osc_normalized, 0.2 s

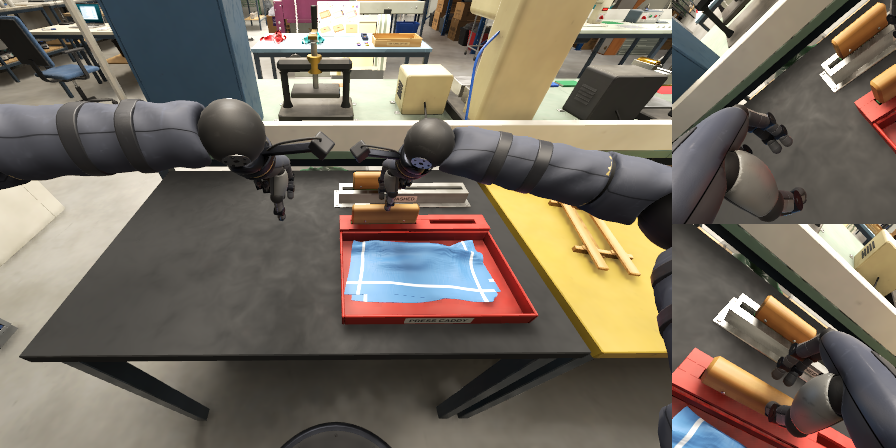R 596 -119 111, 0 3 -100, 100 0 0, 24, tips 15 26 125, 24 65 126, 6 66 125, -10 42 56, -22 41 51. L 520 104 165, 0 0 -100, -100 0 0, 48, tips 15 -16 124, 24 -78 125, 6 -78 125, -10 -40 66, -21 -39 59. Base. Head 0 45. Camera 131 0 494, 71 0 -71, 0 -100 0

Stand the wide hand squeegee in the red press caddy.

[0.143, 0.013, 0.119, -0.009, -0.003, -0.001, 0.15, 0.000, -0.059, 0.000, -0.001, 0.070, 0.000, 0.000, 0.058, 0.006, -0.001, 0.001, 0.019, -0.004, 0.003, 0.014, 0.000, 0.000, 0.000, 0.000, 0.000, 0.000, 0.00, 0.000, 0.000, 0.000, 0.000, 0.000, 0.000, 0.000, 0.000, 0.000, 0.000, 0.000, 0.000, 0.000, 0.000, 0.000, 0.000, 0.000, 0.000, 0.000, 0.000]
